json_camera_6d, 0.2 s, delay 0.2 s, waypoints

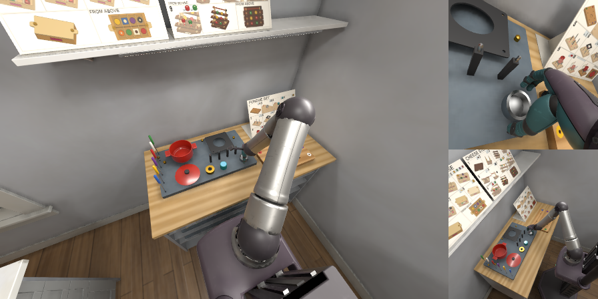R 131 44 985, 0 65 76, 9 -75 65, 75, tips 15 1 125, 24 90 125, 6 92 125, -10 40 66, -22 39 60. Base. Camera 832, 0 -65 -76
{"arm": {"position": [0.131, 0.044, 0.985], "rotation": [-0.996, -0.070, 0.061, 0.093, -0.753, 0.652], "gripper": 0.075, "thumb": [0.015, 0.001, 0.125], "index": [0.024, 0.090, 0.125], "middle": [0.006, 0.092, 0.125], "ring": [-0.010, 0.040, 0.066], "little": [-0.022, 0.039, 0.060]}, "base": [0.000, 0.000, 0.000]}

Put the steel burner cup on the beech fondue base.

{"arm": {"position": [0.131, 0.051, 0.992], "rotation": [-0.997, -0.059, 0.050, 0.078, -0.753, 0.654], "gripper": 0.062, "thumb": [0.015, 0.006, 0.125], "index": [0.024, 0.080, 0.125], "middle": [0.006, 0.083, 0.125], "ring": [-0.010, 0.040, 0.066], "little": [-0.021, 0.039, 0.060]}, "base": [0.000, 0.000, 0.000]}
